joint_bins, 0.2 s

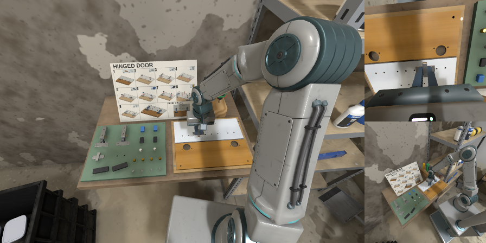R joints 1 27 27 120 -19 37 26, 454 158 74, 0 0 -100, -23 97 0, 11. Torso joints 544. Base. Camera -1 162 687, 63 10 -77, 16 -99 0

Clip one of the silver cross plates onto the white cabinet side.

148 129 125 125 129 129 105 0 128 128 128 128
